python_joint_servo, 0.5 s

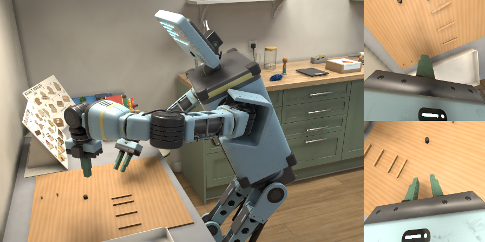R joints 67 20 -57 112 -144 76 22, 502 22 899, 45 48 -75, 73 -68 0, 29. L joints 128 41 -101 78 -79 91 -82, 583 294 1033, 0 0 -100, -89 47 0, 0. Torso joints 435. Base. Camera 370 1393 1620, -9 -93 -36, -99 11 -4
right.servo_j([1.163, 0.348, -0.993, 1.949, -2.519, 1.319, 0.376])
right.gripper.move(0.029)
left.servo_j([2.234, 0.721, -1.768, 1.368, -1.382, 1.581, -1.426])
left.gripper.move(0.000)
torso.move(0.435)
base.move(0.000, 0.000, 0.000)

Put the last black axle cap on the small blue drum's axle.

right.servo_j([1.162, 0.348, -0.992, 1.950, -2.520, 1.319, 0.376])
left.servo_j([2.234, 0.721, -1.769, 1.369, -1.382, 1.582, -1.426])
base.move(-0.001, 0.003, 0.019)
